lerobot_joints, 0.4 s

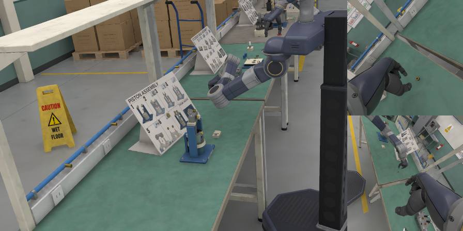R joints 84 94 -44 98 126 -102 -27, 343 -306 353, 0 0 -100, 50 87 0, 49, tips 15 3 125, 15 90 125, 6 44 74, -10 40 66, -22 39 60. L joints 17 62 -76 93 27 -91 68, 530 21 74, 0 1 -100, -100 -6 0, 12, tips 15 -27 124, 15 -66 125, 6 -44 74, -10 -41 66, -22 -39 60. Torso joints 547. Base. Camera -644 1756 874, 61 -69 -39, -78 -61 -13
{"right_j1.pos": 83.6, "right_j2.pos": 94.3, "right_j3.pos": -44.3, "right_j4.pos": 98.2, "right_j5.pos": 126.2, "right_j6.pos": -102.2, "right_j7.pos": -27.3, "right_grip.pos": 51, "right_thumb_x.pos": 14.9, "right_thumb_y.pos": 3.4, "right_thumb_z.pos": 124.5, "right_index_x.pos": 14.9, "right_index_y.pos": 90.4, "right_index_z.pos": 125.4, "right_middle_x.pos": 6.4, "right_middle_y.pos": 43.6, "right_middle_z.pos": 74.0, "right_ring_x.pos": -10.1, "right_ring_y.pos": 40.2, "right_ring_z.pos": 65.9, "right_little_x.pos": -21.7, "right_little_y.pos": 39.2, "right_little_z.pos": 59.7, "left_j1.pos": 17.2, "left_j2.pos": 62.0, "left_j3.pos": -76.1, "left_j4.pos": 92.9, "left_j5.pos": 26.9, "left_j6.pos": -90.7, "left_j7.pos": 67.5, "left_grip.pos": 13, "left_thumb_x.pos": 15.3, "left_thumb_y.pos": -27.3, "left_thumb_z.pos": 124.4, "left_index_x.pos": 15.3, "left_index_y.pos": -65.6, "left_index_z.pos": 125.3, "left_middle_x.pos": 6.4, "left_middle_y.pos": -43.6, "left_middle_z.pos": 74.3, "left_ring_x.pos": -9.6, "left_ring_y.pos": -40.5, "left_ring_z.pos": 65.7, "left_little_x.pos": -21.6, "left_little_y.pos": -39.3, "left_little_z.pos": 59.7, "t1.pos": 547.4, "forward.pos": 0.0, "left.pos": 0.0, "turn_left.pos": 0.0}

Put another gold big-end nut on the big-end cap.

{"right_j1.pos": 83.7, "right_j2.pos": 94.2, "right_j3.pos": -44.3, "right_j4.pos": 98.3, "right_j5.pos": 126.3, "right_j6.pos": -102.2, "right_j7.pos": -27.2, "right_grip.pos": 51, "right_thumb_x.pos": 14.5, "right_thumb_y.pos": 3.4, "right_thumb_z.pos": 124.5, "right_index_x.pos": 15.1, "right_index_y.pos": 90.9, "right_index_z.pos": 125.3, "right_middle_x.pos": 6.4, "right_middle_y.pos": 43.8, "right_middle_z.pos": 73.7, "right_ring_x.pos": -10.1, "right_ring_y.pos": 39.6, "right_ring_z.pos": 65.2, "right_little_x.pos": -21.1, "right_little_y.pos": 39.4, "right_little_z.pos": 58.7, "left_j1.pos": 14.2, "left_j2.pos": 62.2, "left_j3.pos": -75.9, "left_j4.pos": 89.6, "left_j5.pos": 26.2, "left_j6.pos": -89.3, "left_j7.pos": 68.4, "left_grip.pos": 13, "left_thumb_x.pos": 15.4, "left_thumb_y.pos": -27.1, "left_thumb_z.pos": 124.4, "left_index_x.pos": 15.2, "left_index_y.pos": -65.7, "left_index_z.pos": 125.2, "left_middle_x.pos": 6.3, "left_middle_y.pos": -43.5, "left_middle_z.pos": 73.7, "left_ring_x.pos": -9.5, "left_ring_y.pos": -40.5, "left_ring_z.pos": 65.7, "left_little_x.pos": -21.5, "left_little_y.pos": -39.3, "left_little_z.pos": 59.8, "t1.pos": 547.6, "forward.pos": 0.0, "left.pos": 0.1, "turn_left.pos": 0.0}
